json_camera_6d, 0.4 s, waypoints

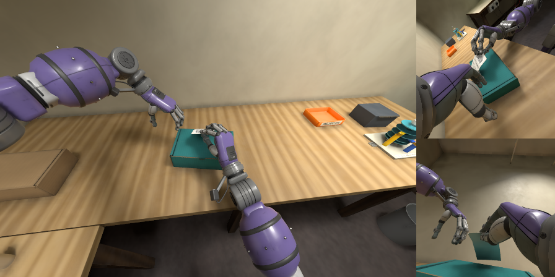R -12 -16 472, -60 -40 69, 14 -90 -41, 0, tips 15 41 124, 21 52 126, 4 55 124, -12 57 121. L -157 -50 519, -10 68 72, -99 -12 -3, 70, tips 15 -4 124, 21 -89 125, 4 -89 125, -13 -90 121. Base. Head 0 46. Camera 476, 0 -69 -72
{"right": {"position": [-0.012, -0.016, 0.472], "rotation": [-0.790, 0.147, -0.596, 0.140, -0.903, -0.407], "gripper": 0.000, "thumb": [0.015, 0.041, 0.124], "index": [0.021, 0.052, 0.126], "middle": [0.004, 0.055, 0.124], "ring": [-0.012, 0.057, 0.121]}, "left": {"position": [-0.157, -0.050, 0.519], "rotation": [-0.067, 0.719, -0.691, -0.993, -0.119, -0.027], "gripper": 0.070, "thumb": [0.015, -0.004, 0.124], "index": [0.021, -0.089, 0.125], "middle": [0.004, -0.089, 0.125], "ring": [-0.013, -0.090, 0.121]}, "base": [0.000, 0.000, 0.000], "head": [-0.001, 0.804]}

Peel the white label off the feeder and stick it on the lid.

{"right": {"position": [-0.013, -0.016, 0.471], "rotation": [-0.789, 0.148, -0.596, 0.138, -0.903, -0.407], "gripper": 0.000, "thumb": [0.017, 0.047, 0.122], "index": [0.020, 0.045, 0.123], "middle": [0.004, 0.052, 0.122], "ring": [-0.012, 0.057, 0.121]}, "left": {"position": [-0.157, -0.050, 0.519], "rotation": [-0.068, 0.719, -0.692, -0.992, -0.121, -0.028], "gripper": 0.070, "thumb": [0.015, -0.005, 0.124], "index": [0.021, -0.089, 0.125], "middle": [0.004, -0.089, 0.125], "ring": [-0.013, -0.089, 0.121]}, "base": [0.000, 0.000, 0.000], "head": [0.000, 0.804]}
